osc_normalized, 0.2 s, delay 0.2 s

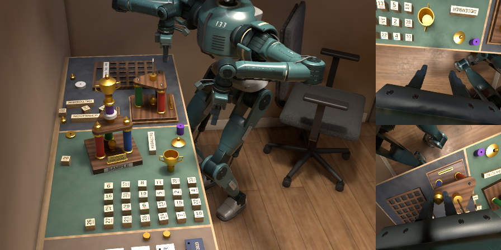R 304 -70 241, 0 -1 -100, 63 77 -1, 23. L 391 337 206, 11 -9 -99, -65 -76 -1, 54. Base. Camera 1368 1315 1202, -52 -60 -60, -77 63 4

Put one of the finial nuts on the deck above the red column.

[0.174, 0.118, -0.055, 0.002, 0.004, 0.050, 1.00, 0.000, 0.000, 0.000, 0.000, 0.000, 0.000, 0.02, 0.000, 0.000, 0.000]
